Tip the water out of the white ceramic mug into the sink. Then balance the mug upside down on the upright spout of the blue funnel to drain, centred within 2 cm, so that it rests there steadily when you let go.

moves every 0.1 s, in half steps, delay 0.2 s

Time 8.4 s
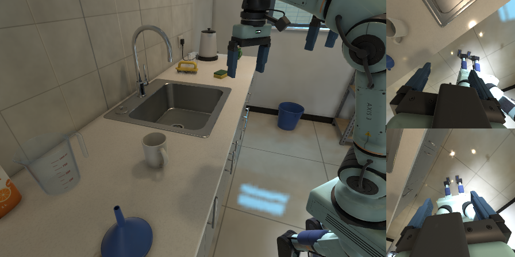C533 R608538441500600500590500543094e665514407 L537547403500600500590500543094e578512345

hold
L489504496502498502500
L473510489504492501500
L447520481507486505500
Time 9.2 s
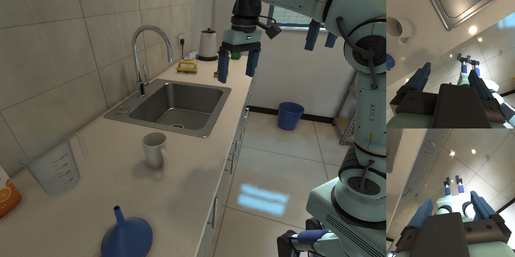C533 R608538441500600500590500543094e665514407 L528551400497600504586500551094e578513344

L384546458515468513500
L384548458515468513500
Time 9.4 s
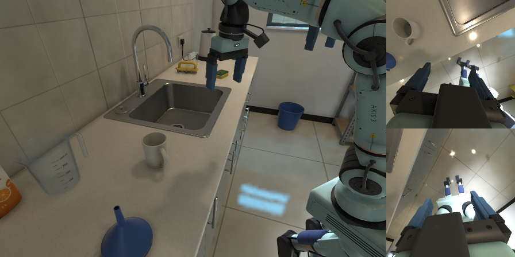C533 R608538441500600500590500543094e665514407 L518554397495600508581500558094e577513344

L384550456514468515500
L386554457514466515500
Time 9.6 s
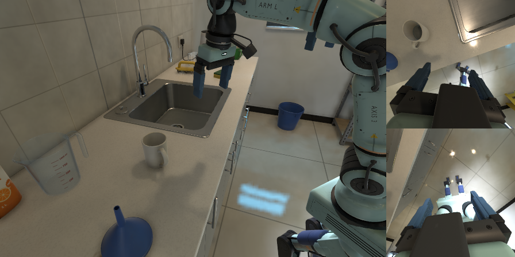C533 R608538441500600500590500543094e665514407 L509558393490599512575500566094e575514344

L389560459514464517500
L396566463514462519500
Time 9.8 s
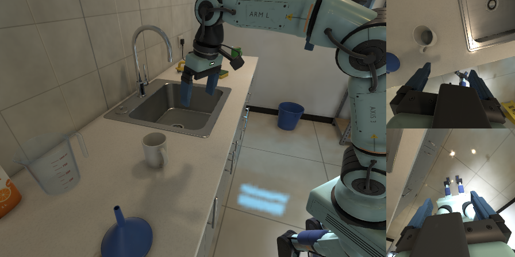C533 R608538441500600500590500543094e665514407 L499562389485598514569500573094e573514345

L405572465512460520500
L418574473511462520500
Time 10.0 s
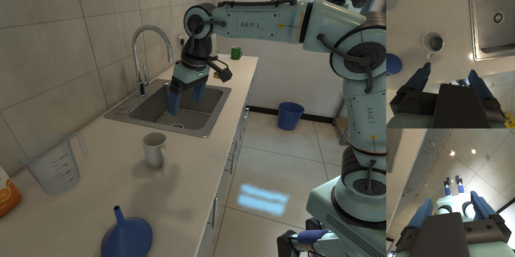C533 R608538441500600500590500543094e665514407 L489568386479596517561500579094e571516346

L435574481510464518500
L455566489508472517500
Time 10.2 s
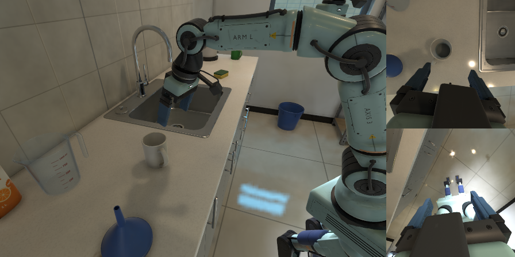C533 R608538441500600500590500543094e665514407 L481574383472594517551500586094e569517346

L472556496504482511500
L485538499
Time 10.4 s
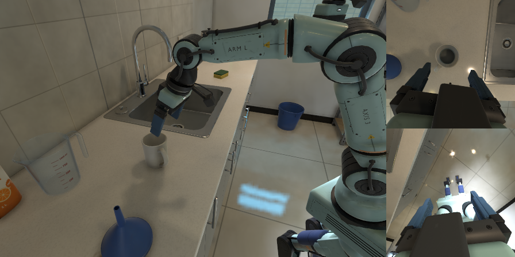C533 R608538441500600500590500543094e665514407 L476580382465592516542500591094e567518347

hold
L498508500
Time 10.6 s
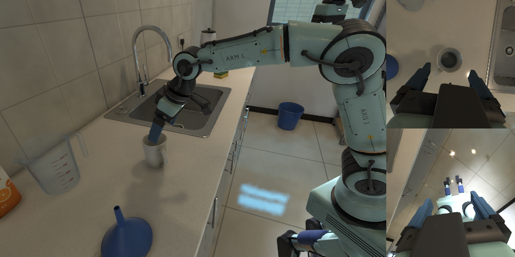C533 R608538441500600500590500543094e665514407 L474585381461591515537500593094e566518347

hold
hold
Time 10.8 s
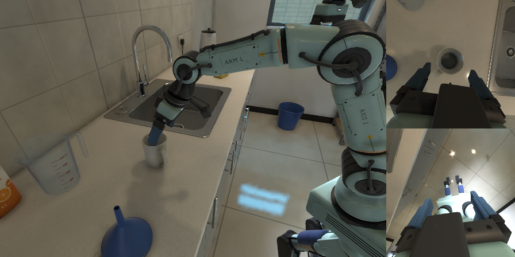C533 R608538441500600500590500543094e665514407 L473586381461591515537500593094e566519347

hold
L494510501500498500500
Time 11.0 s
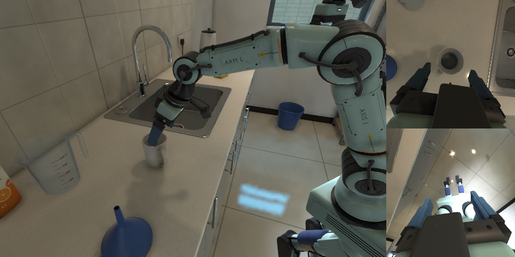C533 R608538441500600500590500543094e665514407 L473586381461591515537500593094e565519347

L487524505500496500500
L477544507500494500500
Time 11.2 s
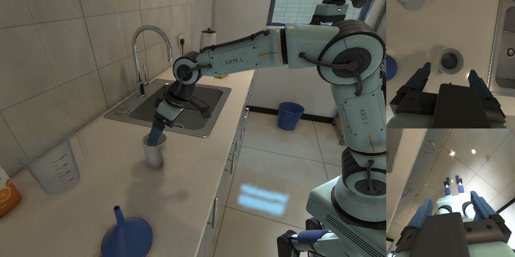C533 R608538441500600500590500543094e665514407 L473586381461591515537500593094e565519347

L471560508500494500500
L469562509
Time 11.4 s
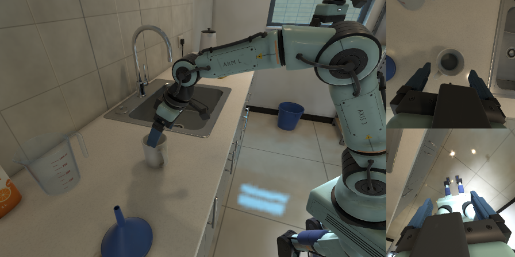C533 R608537441500600500590500543094e665514407 L472589381460591515536500593094e565519348

L475556507
L481542506
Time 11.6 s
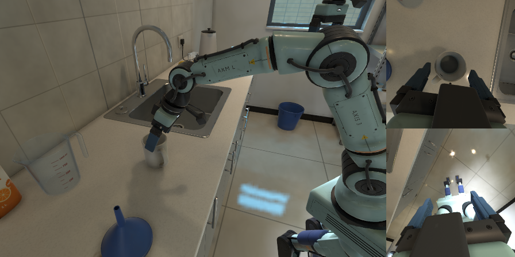C533 R608538441500600500590500543094e665514407 L470592382460591514534500594094e562521349

L487530505
hold
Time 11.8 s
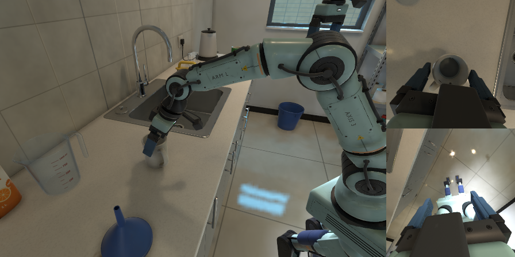C533 R608538441500600500590500543094e665514407 L467598383460591514534500594094e559523351

L496508501
hold
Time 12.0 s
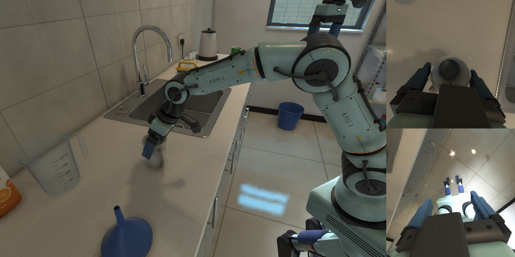C533 R608538441500600500590500543094e665514407 L466601383460591514534500594094e557525352

L500500500500500500474
hold
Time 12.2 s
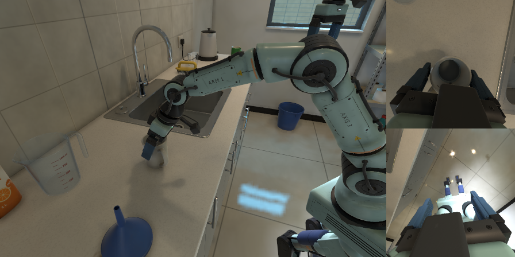C533 R608538441500600500590500543094e665514407 L466601383460591514534500594094e557525352

hold
hold
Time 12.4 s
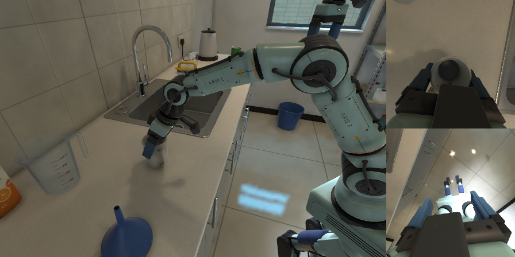C533 R608538441500600500590500543094e665514407 L466601383460591514534500594083e557525352

hold
L505492505500502500500
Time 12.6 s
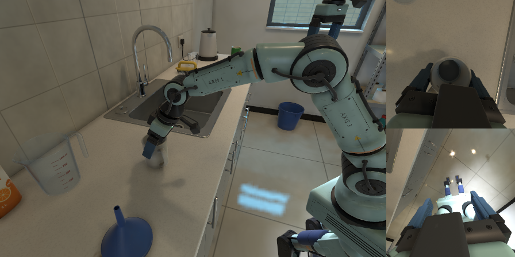C533 R608538441500600500590500543094e665514407 L466601383460591514534500594083e557525352

L513484512500506500500
L524476526500518500500
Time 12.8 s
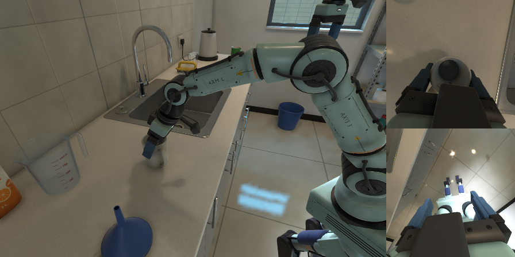C533 R608538441500600500590500543094e665514407 L466601383460591514534500594083e557525352

L535470537500530500500
L548470551500540500500
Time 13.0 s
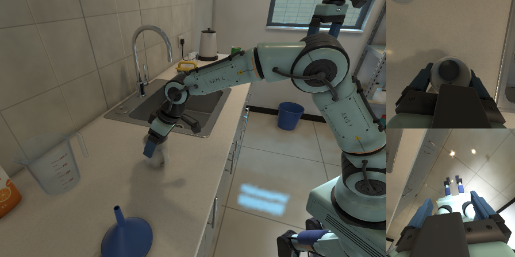C533 R608538441500600500590500543094e665514407 L467600384461591515535500593083e557525352

L559470563502544500500
L571474575502546500500
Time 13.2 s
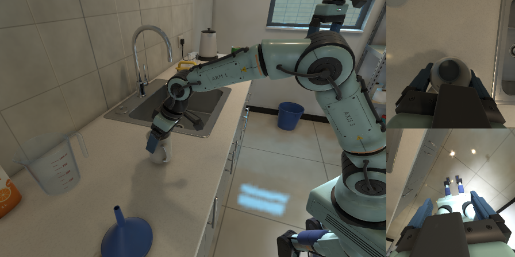C533 R608538441500600500590500543094e665514407 L470598388462591518544500590083e559523351

L582478585500548500500
L589484591500548500500
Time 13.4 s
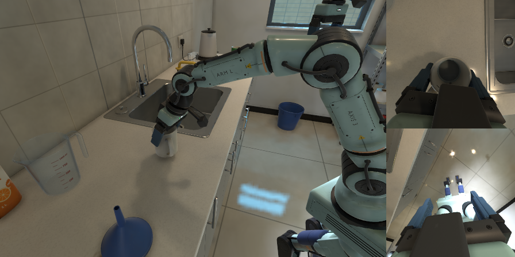C533 R608538441500600500590500543094e665514407 L475596393465591523556500583083e561522350

L595486596500548500500
L597490600500546500500
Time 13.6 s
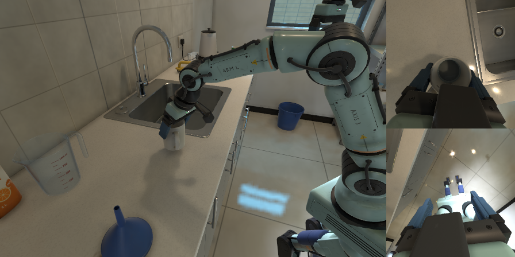C533 R608538441500600500590500543094e665514407 L482594400468591528567500575083e563520350

L600490601500546500500
L600494601500544500500
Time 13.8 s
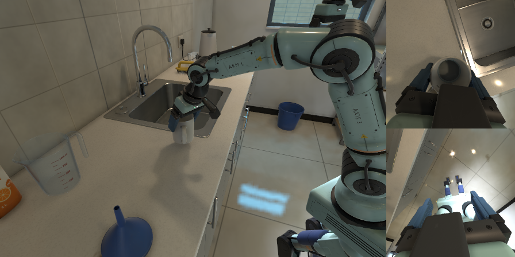C533 R608538441500600500590500543094e665514407 L490593409473591532576500564083e565519350

L600496601500546500500
L602500601500546500500
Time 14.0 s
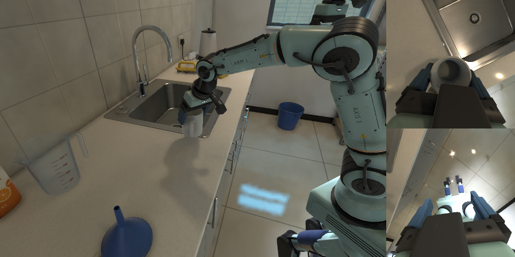C533 R608538441500600500590500543094e665514407 L498593417477591535584500554083e567518350

L599502599500546500500
L598504595500546500500
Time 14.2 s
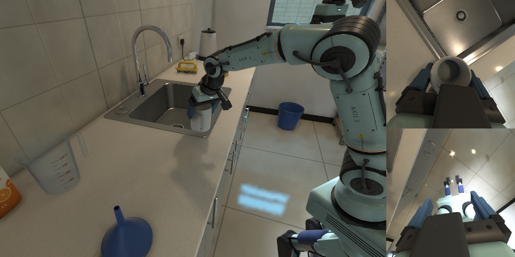C533 R608538441500600500590500543094e665514407 L507593426482591538591500542083e567518351

L594506592502546500500
L588510585502548500500
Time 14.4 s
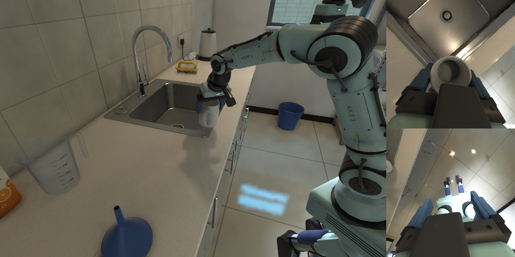C533 R608538441500600500590500543094e665514407 L515593434487591540596500529083e567518353

L578512577500548500500
L567514565500546500500
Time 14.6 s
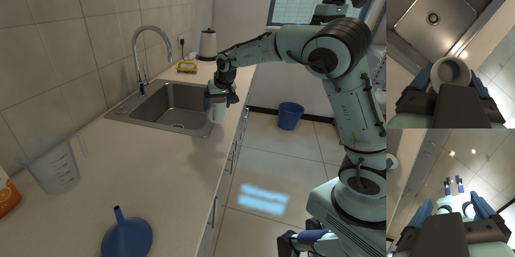C533 R608538441500600500590500543094e665514407 L523594442493591542599500516083e566519356

L557514553500542500500
L541512538502532500500
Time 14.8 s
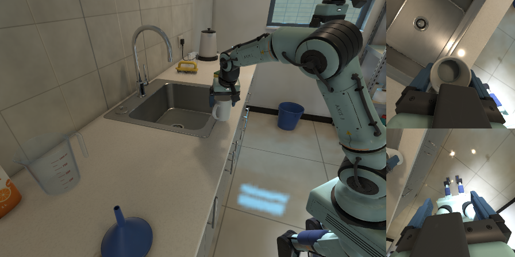C533 R608538441500600500590500543094e665514407 L530595448499591542600500502083e565521359

L530510526500522500500
L517506515500512500500
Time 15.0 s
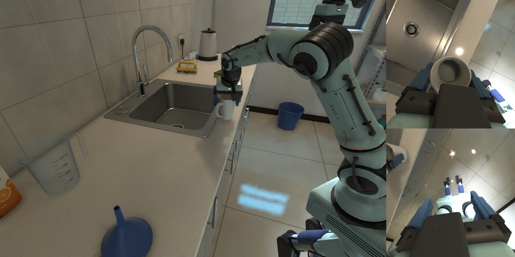C533 R608538441500600500590500543094e665514407 L534597453504591542599500490083e563522362

hold
hold
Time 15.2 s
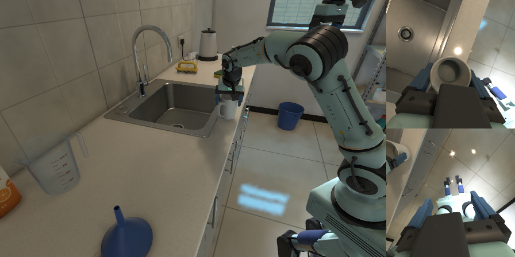C533 R608538441500600500590500543094e665514407 L537598455507591542599500483083e562523364

hold
hold
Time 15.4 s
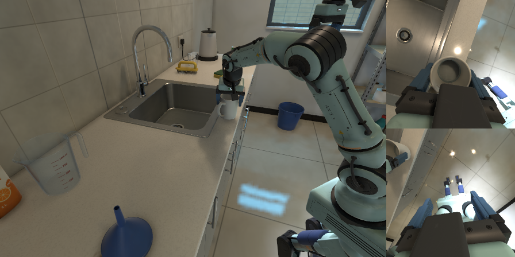C533 R608538441500600500590500543094e665514407 L537598456507591541598500482083e562524365

L500508498
L500516498
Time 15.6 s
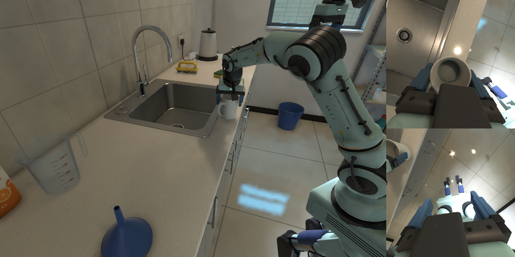C533 R608538441500600500590500543094e665514407 L537598456507591541598500482083e562524365

L500520498
L500518500500500500511
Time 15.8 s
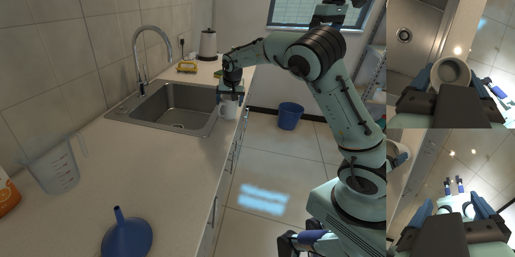C533 R608538441500600500590500543094e665514407 L537599456507591542598500482083e562524365

hold
hold
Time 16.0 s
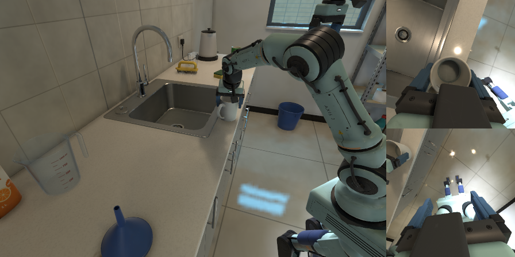C533 R608538441500600500590500543094e665514407 L537601455507591541598500482083e562524365

hold
L500498498500498500500
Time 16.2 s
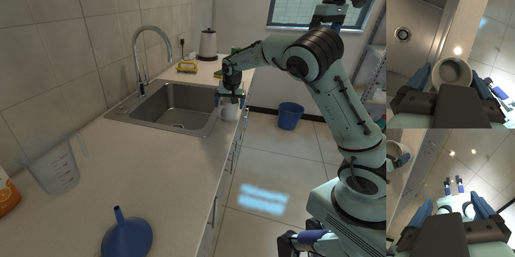C533 R608537441500600500590500543094e665514407 L537601456507591542598500482094e561525366

L499478496502492500500
L498456492504482499500
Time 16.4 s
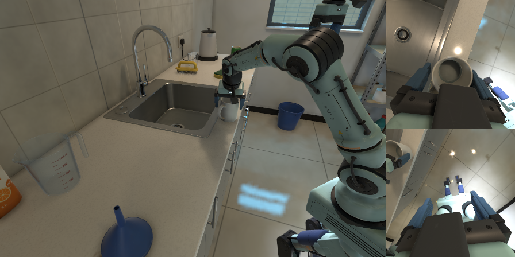C533 R608538441500600500590500543094e665514407 L537601455507591542598500482094e561525366

L500444492510472498500
L500448492516464499500
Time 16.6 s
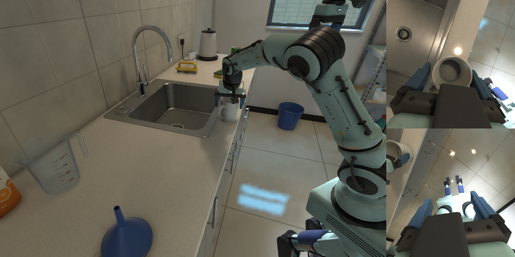C533 R608538441500600500590500543094e665514407 L537600455506590542599500485094e562524365

L500458492522460499500
L500466492525458501500
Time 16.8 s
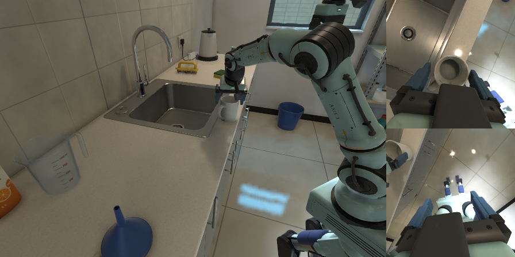C533 R608538441500600500590500543094e665514407 L537595454503589545600500493094e564522363

L501474494527458502500
L501482496526458505500
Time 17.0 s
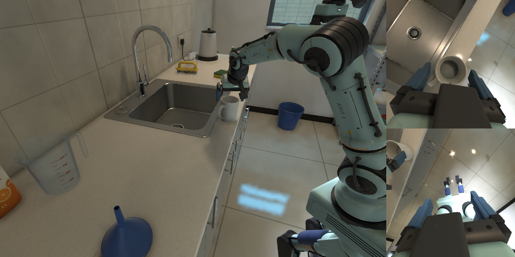C533 R608538441500600500590500543094e665514407 L537592454499587550600500502094e567519359

L500490498524458507500
L502494500522460507500
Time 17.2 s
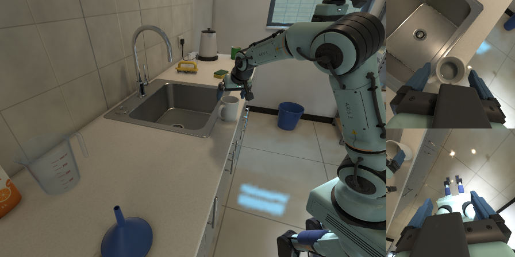C533 R608538441500600500590500543094e665514407 L537589453490582557598500518094e570517355

L502498500520464508500
L504500499520468506500
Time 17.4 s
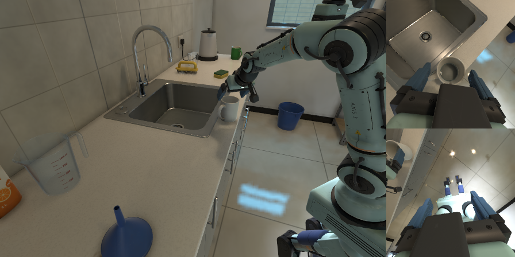C533 R608538441500600500590500543094e665514407 L537588453481577560595501530094e572515353

L502500500518470506500
L502500500516468509500
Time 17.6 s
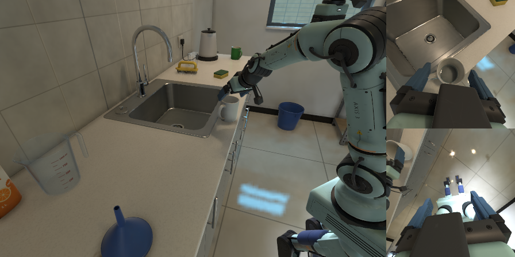C533 R608538441500600500590500543094e665514407 L537588453472573562592501539094e573515351

L500500502517468511500
L501500504519464512500
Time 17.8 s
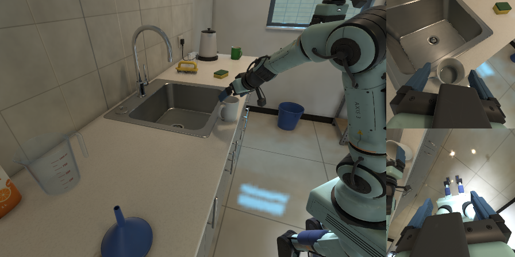C533 R608538441500600500590500543094e665514407 L538588453468571563589500545094e574514350

L501500504521462514500
L501498504522458516500
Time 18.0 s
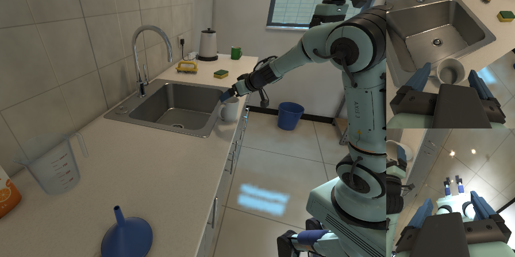C533 R608538441500600500590500543094e665514407 L538589453458566562583501555094e574514351

L501496504520458518500
L500498502519458520500
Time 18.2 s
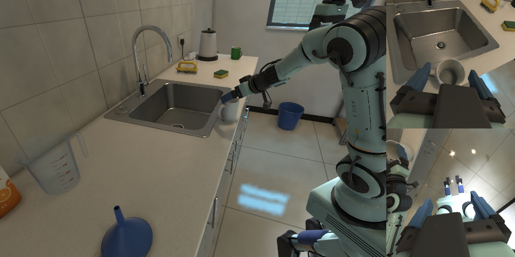C533 R608538441500600500590500543094e665514407 L538589453448560561576501565094e574515353

L500498502519458520500
L500502502517458523500e484528575
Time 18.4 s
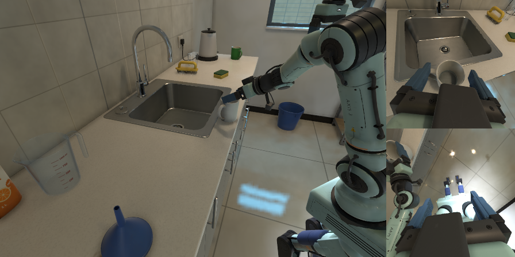C533 R608537441500600500590500543094e665514407 L538589453438554557568500574094e573515356

L500504502515458523500
L500510502511458524500
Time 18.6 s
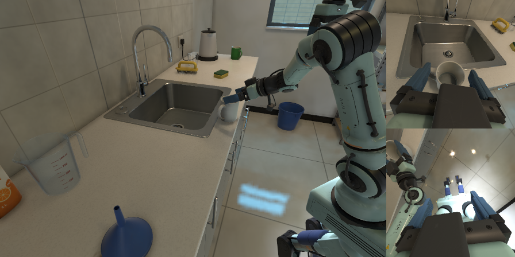C533 R608537441500600500590500543094e665514407 L538589453428547551558500581094e572517361

L500516500511456524500
L500526502509456525500
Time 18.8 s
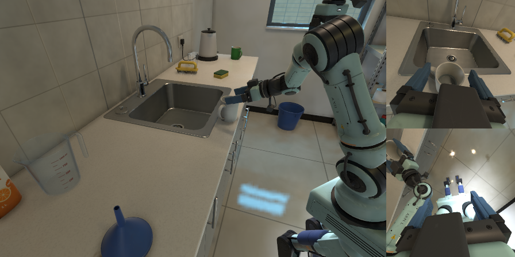C533 R608538441500600500590500543094e665514407 L538589453421541546551500586094e571519368

L500534500507456525500
L496540501506458525500
